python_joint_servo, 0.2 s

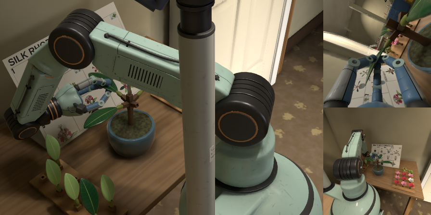R joints -23 64 83 -56 111 -14, 429 -13 177, -27 -96 4, 11 -7 -99, 0, tips 0 -10 146, 6 4 145, -5 4 145. Torso joints 309. Base. Camera -371 667 1016, 49 -56 -66, -75 -66 0
arm.servo_j([-0.410, 1.121, 1.451, -0.974, 1.931, -0.244])
arm.gripper.move(0.000)
arm.move_thumb(0.000, -0.010, 0.146)
arm.move_index(0.006, 0.004, 0.145)
arm.move_middle(-0.005, 0.004, 0.145)
torso.move(0.309)
base.move(0.000, 0.000, 0.000)

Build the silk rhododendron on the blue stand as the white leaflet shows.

arm.servo_j([-0.411, 1.124, 1.450, -0.974, 1.934, -0.248])
arm.gripper.move(0.006)
arm.move_thumb(0.000, 0.005, 0.138)
arm.move_index(-0.004, -0.006, 0.136)
arm.move_middle(0.006, -0.006, 0.137)
